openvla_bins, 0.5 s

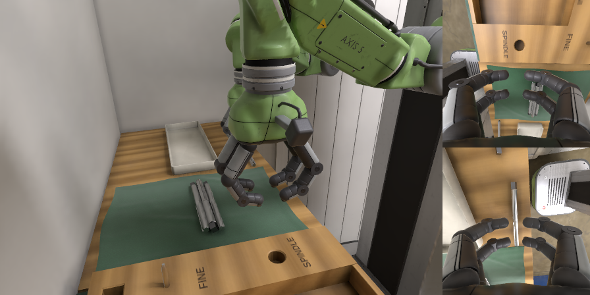R 68 -14 718, 5 92 40, 99 -10 9, 20, tips 18 -18 131, 18 18 130, -18 18 130, -18 -18 130. L 62 67 394, 5 91 40, -97 13 -18, 22, tips 18 19 131, 18 -19 130, -18 -19 130, -18 19 130. Base. Camera 314, -5 -92 -40

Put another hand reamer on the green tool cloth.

130 155 138 129 126 128 41 128 128 128 128 128 128 128 128 128 128 128 128 128 128 128 128 128 128 45 128 128 128 128 128 128 128 128 128 128 128 128 128 128 128
